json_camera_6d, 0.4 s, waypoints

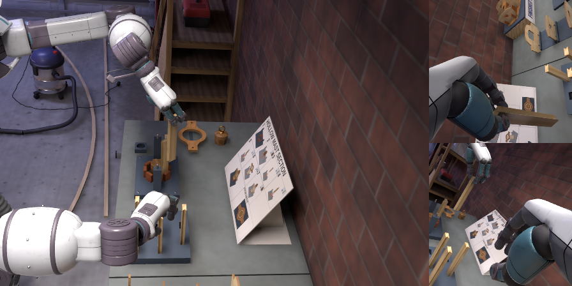R -140 206 1283, 14 45 88, 43 -83 35, 26, tips 21 35 153, 30 81 155, 6 81 154. L -135 -78 1565, 27 58 77, -63 -49 60, 7, tips 22 -43 153, 29 -71 154, 5 -69 154. Base. Camera 1273, 8 -81 -59
{"right": {"position": [-0.140, 0.206, 1.283], "rotation": [-0.889, -0.333, 0.315, 0.435, -0.830, 0.350], "gripper": 0.026, "thumb": [0.021, 0.035, 0.153], "index": [0.030, 0.081, 0.155], "middle": [0.006, 0.081, 0.154]}, "left": {"position": [-0.135, -0.078, 1.565], "rotation": [-0.725, 0.648, -0.233, -0.631, -0.491, 0.600], "gripper": 0.007, "thumb": [0.022, -0.043, 0.153], "index": [0.029, -0.071, 0.154], "middle": [0.005, -0.069, 0.154]}, "base": [0.000, 0.000, 0.000]}

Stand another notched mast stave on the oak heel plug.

{"right": {"position": [-0.140, 0.206, 1.282], "rotation": [-0.889, -0.333, 0.315, 0.435, -0.830, 0.350], "gripper": 0.026, "thumb": [0.022, 0.035, 0.153], "index": [0.030, 0.082, 0.155], "middle": [0.006, 0.081, 0.154]}, "left": {"position": [-0.196, -0.146, 1.654], "rotation": [-0.920, 0.384, 0.081, -0.179, -0.593, 0.785], "gripper": 0.000, "thumb": [0.023, -0.064, 0.146], "index": [0.029, -0.058, 0.149], "middle": [0.006, -0.059, 0.150]}, "base": [0.000, 0.000, 0.000]}
